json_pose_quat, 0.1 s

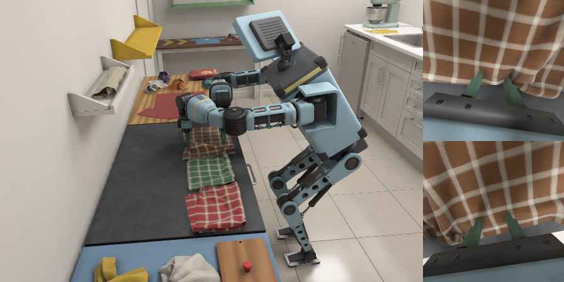R 443 42 817, 1 0 -100, -3 -100 0, 50. L 618 39 817, 0 0 -100, 4 100 0, 46. Base. Camera 577 1551 1600, -4 -88 -46, -100 7 -4
{"right": {"position": [0.443, 0.042, 0.817], "rotation": [0.001, 1.000, -0.016, 0.003], "gripper": 0.050}, "left": {"position": [0.618, 0.039, 0.817], "rotation": [0.001, 0.021, 1.000, 0.002], "gripper": 0.046}, "base": [0.000, 0.000, 0.000]}

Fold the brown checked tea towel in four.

{"right": {"position": [0.443, 0.042, 0.813]}, "left": {"position": [0.618, 0.039, 0.814], "rotation": [0.001, 0.020, 1.000, 0.002]}}
